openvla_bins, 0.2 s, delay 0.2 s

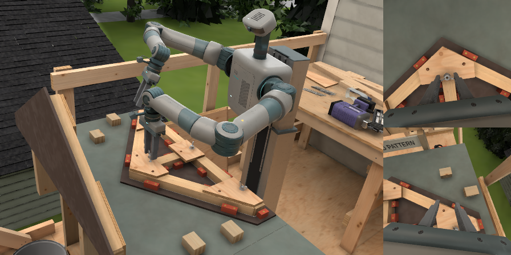R -258 -123 1826, -45 86 24, -32 -41 86, 48. L -170 108 1580, -9 87 49, -59 -44 67, 43. Base. Camera 977, 9 -87 -49

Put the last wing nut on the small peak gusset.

128 128 128 128 128 128 96 128 131 130 128 128 128 65 128 128 128
